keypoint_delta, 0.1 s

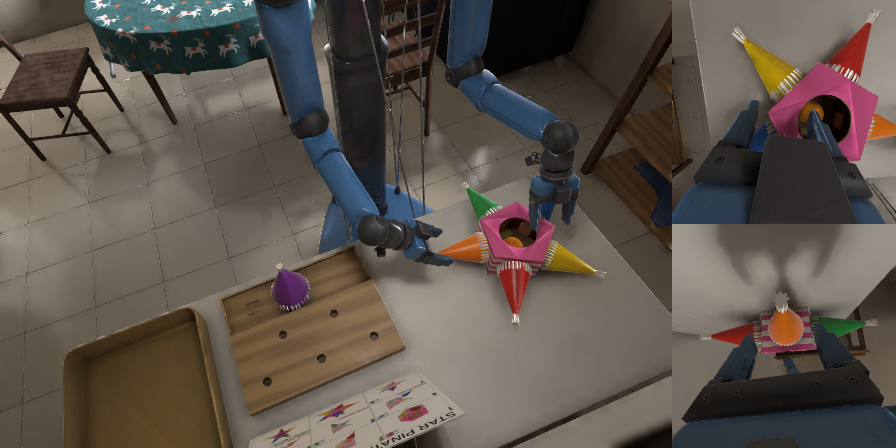R 175 999 555, 78 62 11, -19 7 98, 80. L 440 956 590, 8 91 -40, -99 3 -13, 70. Base. Camera 1094, -8 84 54, 100 10 0

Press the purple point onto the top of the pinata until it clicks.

R469445495485517497467534491 L499471526516503496514495506 B500500500
